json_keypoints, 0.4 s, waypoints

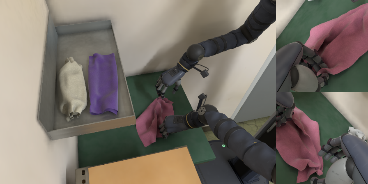R 406 -267 72, 7 3 -100, 99 15 7, 46, tips 14 16 124, 21 77 125, 4 77 125, -13 78 122, -28 80 110. L 451 -110 13, 4 -2 -100, -86 51 -4, 9, tips 16 -41 121, 21 -62 124, 4 -66 124, -12 -62 121, -28 -64 109. Camera 713 286 818, -18 -62 -76, -96 28 -1
{"right": {"points": [397.4, -269.6, 191.9, 373.0, -271.5, 69.8, 438.2, -261.7, 74.5], "thumb": [14.5, 16.3, 124.2], "index": [21.1, 77.5, 125.4], "middle": [3.7, 77.3, 125.4], "ring": [-13.0, 77.6, 121.6], "little": [-27.9, 80.2, 109.6]}, "left": {"points": [446.5, -107.4, 133.0, 439.3, -102.2, 12.5, 463.7, -116.9, 13.7], "thumb": [15.9, -40.6, 120.8], "index": [21.1, -61.7, 123.9], "middle": [4.0, -66.5, 124.3], "ring": [-12.1, -62.4, 121.3], "little": [-28.1, -64.5, 109.3]}}

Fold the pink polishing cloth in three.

{"right": {"points": [397.9, -267.3, 191.1, 373.7, -270.7, 69.1, 438.8, -260.9, 73.8], "thumb": [14.6, 16.9, 124.3], "index": [21.1, 77.7, 125.4], "middle": [3.7, 77.3, 125.3], "ring": [-12.9, 77.7, 121.7], "little": [-27.8, 80.4, 109.5]}, "left": {"points": [447.4, -107.4, 133.3, 429.9, -96.9, 12.4, 472.3, -122.3, 14.2], "thumb": [14.6, -23.9, 124.9], "index": [21.1, -69.7, 126.1], "middle": [4.1, -67.3, 126.1], "ring": [-12.1, -67.5, 121.9], "little": [-27.0, -69.9, 109.3]}}
